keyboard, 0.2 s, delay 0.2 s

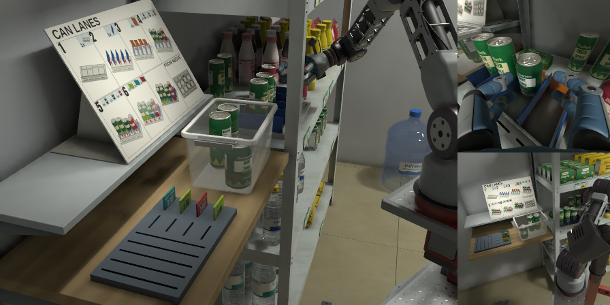R 186 482 1552, -91 35 -24, -26 0 97, 64, tips 18 -40 146, 18 40 146, -18 40 146, -18 -39 146. Base. Camera 600, 0 44 90, 100 1 0

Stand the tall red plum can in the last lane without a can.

> d32 r5 w17 e14 z3
